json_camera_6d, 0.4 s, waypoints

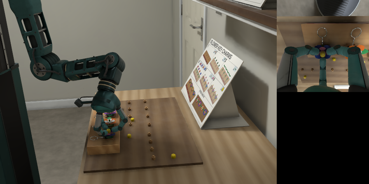R -105 143 1123, 5 93 36, 46 -34 82, 23, tips 0 -20 136, 17 10 136, -17 10 136. Base. Camera 592, -5 -93 -36
{"arm": {"position": [-0.105, 0.143, 1.123], "rotation": [-0.889, -0.120, 0.443, 0.456, -0.341, 0.822], "gripper": 0.023, "thumb": [0.000, -0.020, 0.136], "index": [0.017, 0.010, 0.136], "middle": [-0.017, 0.010, 0.136]}, "base": [0.000, 0.000, 0.000]}

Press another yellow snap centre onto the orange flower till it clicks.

{"arm": {"position": [-0.104, 0.132, 1.119], "rotation": [-0.889, -0.120, 0.443, 0.456, -0.341, 0.822], "gripper": 0.023, "thumb": [0.000, -0.020, 0.136], "index": [0.018, 0.010, 0.136], "middle": [-0.017, 0.010, 0.136]}, "base": [0.000, 0.000, 0.000]}
